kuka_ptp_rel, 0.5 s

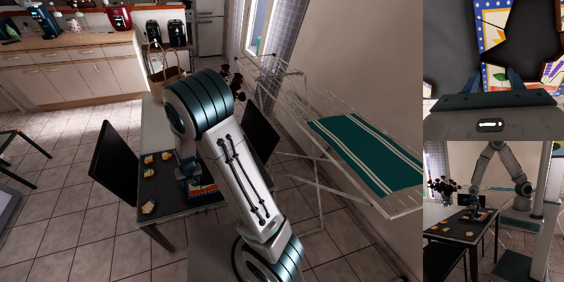R joints -44 32 -9 128 13 21 9, 372 231 793, 0 0 -100, 27 -96 0, 62. Torso joints 480. Base. Camera 3 146 1490, 68 -3 -74, -4 -100 0

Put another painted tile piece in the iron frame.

PTP_REL {A1 -0.97, A2 -2.13, A3 -1.25, A4 -0.81, A5 -0.31, A6 3.00, A7 1.48}
GRIP(56.7)
